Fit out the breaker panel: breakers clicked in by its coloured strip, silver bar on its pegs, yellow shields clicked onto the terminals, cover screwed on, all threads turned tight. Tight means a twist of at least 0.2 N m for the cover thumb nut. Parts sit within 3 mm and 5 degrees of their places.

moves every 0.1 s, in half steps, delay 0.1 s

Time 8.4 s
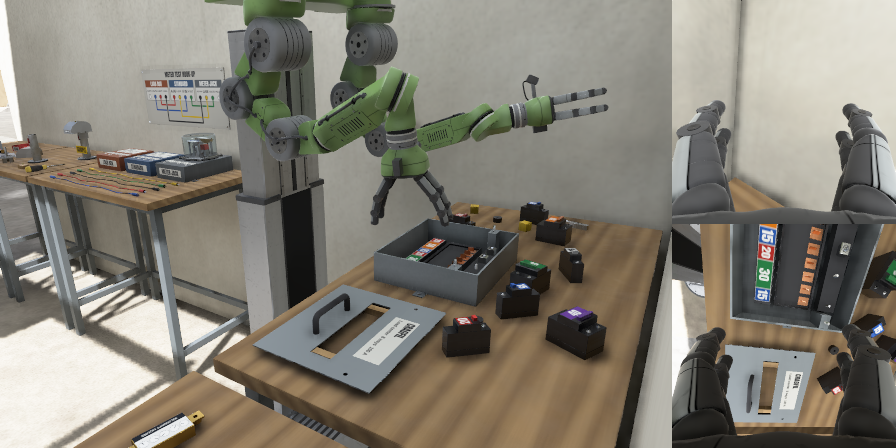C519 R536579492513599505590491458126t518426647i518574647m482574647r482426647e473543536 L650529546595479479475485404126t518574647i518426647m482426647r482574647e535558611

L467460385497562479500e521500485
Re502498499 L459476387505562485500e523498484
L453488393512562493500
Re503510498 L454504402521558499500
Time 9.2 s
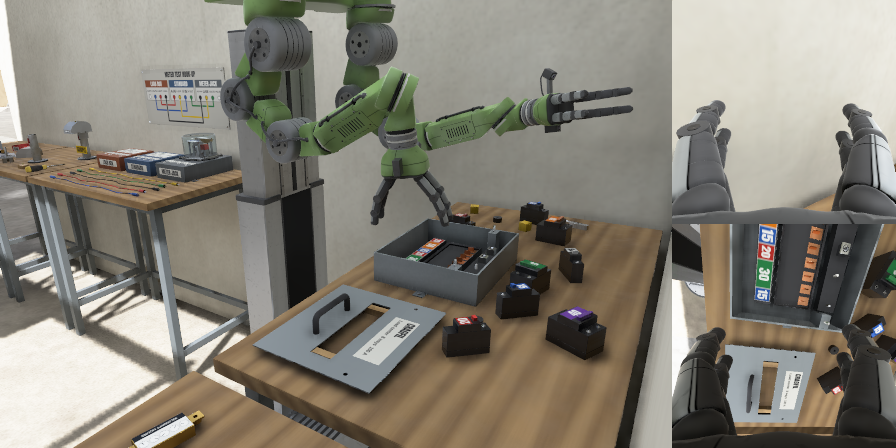C519 R536579492513599505590491458126t518426647i518574647m482574647r482426647e474544535 L633528501548485414413498451126t518574647i518426647m482426647r482574647e544552605

L482566478544524520500
L492570495546516522500
L501570509544508523500
L508566521544500523500
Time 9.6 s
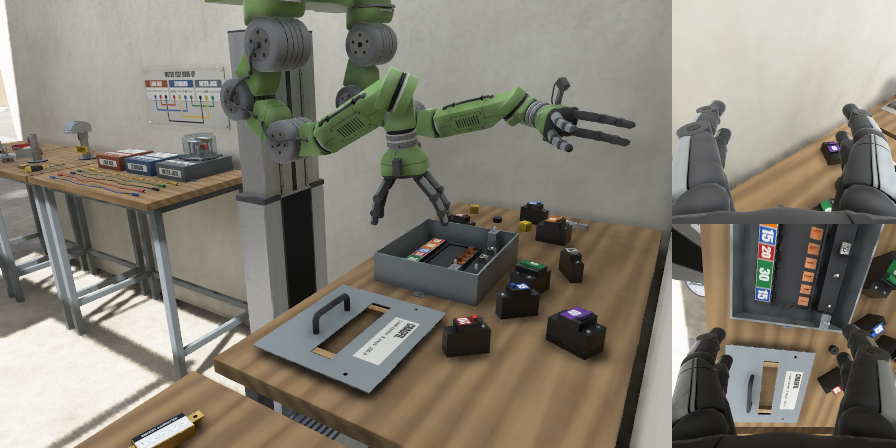C519 R536579492513599505590491458126t518426647i518574647m482574647r482426647e474544535 L630544497534520408406498465126t518574647i518426647m482426647r482574647e548542602

L512562532543496521500
L515554540540492520500
L516550546539488519500
L517540548535486516500
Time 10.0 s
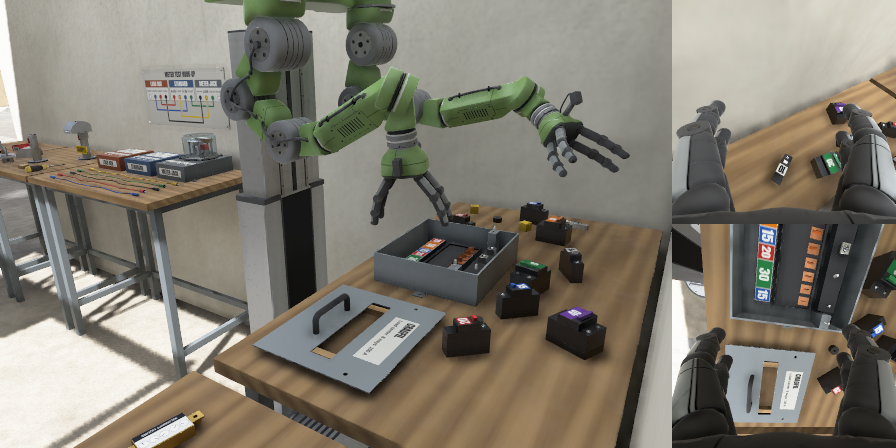C519 R536579492513599505590491458126t518426647i518574647m482574647r482426647e474544535 L633558505532552421409494460126t518574647i518426647m482426647r482574647e551535601

L518534550531484514500
L517526548529484510500
L515520545526486508500
L512514540520486507500
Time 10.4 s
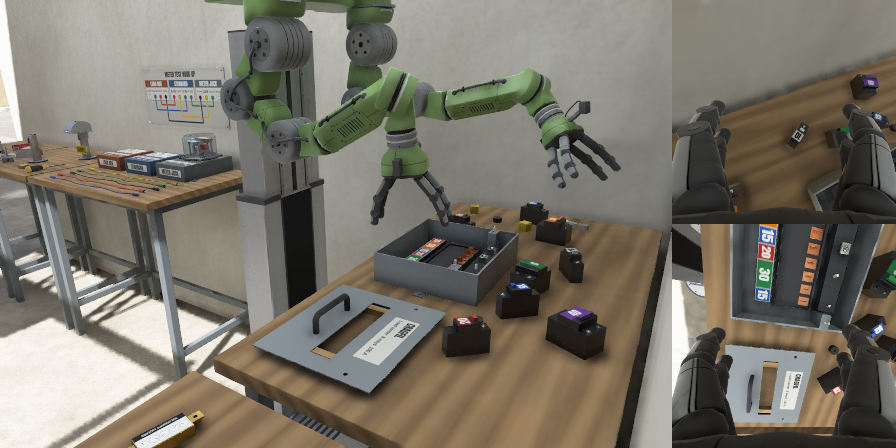C519 R536579492513599505590491458126t518426647i518574647m482574647r482426647e474544535 L637566516534571439414496449126t518574647i518426647m482426647r482574647e554530600

L509512534517488506500
L507506528514492504500
L505504520508494502500
L502502511505496501500
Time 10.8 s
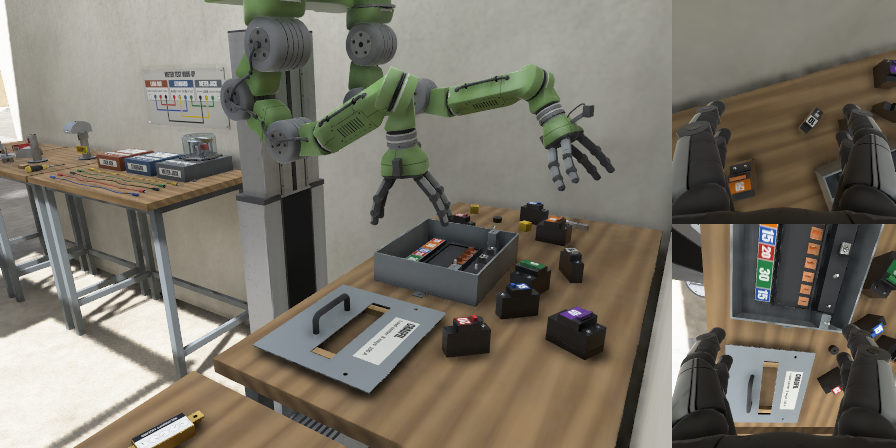C519 R536579492513599505590491458126t518426647i518574647m482574647r482426647e473544535 L640569523535579450419500442126t518574647i518426647m482426647r482574647e555527599

hold
L497498502
hold
hold
hold
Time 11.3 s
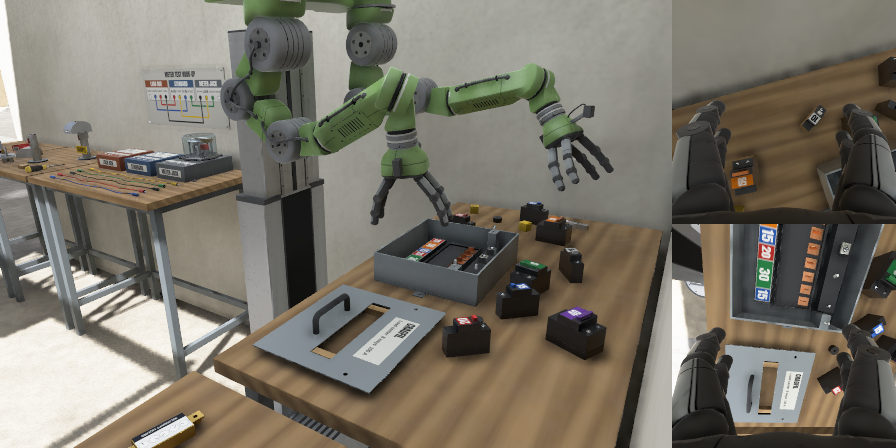C519 R536579492513599505590491458126t518426647i518574647m482574647r482426647e473544535 L640569524536580452419500441126t518574647i518426647m482426647r482574647e555527599

hold
hold
hold
hold
Le507562496
L497498502
hold
hold
L498498501
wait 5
R496500498498498501500
R497504490494496501500
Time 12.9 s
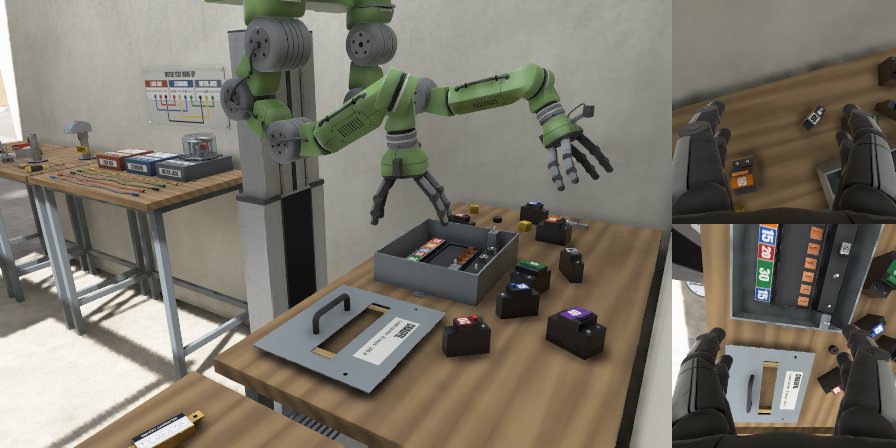C519 R536579492513599505590491458126t518426647i518574647m482574647r482426647e474544535 L640569524535580452419500441126t518574647i518426647m482426647r482574647e555527599

R494508482490494503500
R492512475487490505500
R491512466482488506500
R491514457478486506500e503506498
